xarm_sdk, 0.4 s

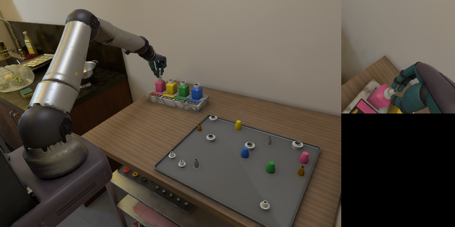R 759 275 137, 10 -4 -99, 97 25 9, 11, tips 14 33 124, 24 58 125, 5 60 125, -10 43 56, -22 42 51. Base. Camera -98 -552 627, 63 57 -53, 62 -78 -11
arm.set_servo_cartesian([758.5, 275.1, 137.4, 175.1, 3.3, 104.0])
arm.set_gripper_position(100)
arm.move_thumb(14.3, 33.0, 123.8)
arm.move_index(24.2, 58.4, 125.3)
arm.move_middle(5.4, 60.3, 125.4)
arm.move_ring(-10.0, 42.5, 55.7)
arm.move_little(-21.8, 41.8, 50.7)
base.move(0.0, 0.0, 0.0)

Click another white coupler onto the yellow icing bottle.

arm.set_servo_cartesian([694.7, 212.2, 148.6, 175.3, 2.5, 107.3])
arm.set_gripper_position(255)
arm.move_thumb(15.3, 25.2, 123.8)
arm.move_index(23.6, 69.0, 125.2)
arm.move_middle(6.4, 68.4, 125.5)
arm.move_ring(-10.0, 40.8, 61.4)
arm.move_little(-21.1, 38.8, 56.4)
base.move(-0.2, -0.2, 0.0)
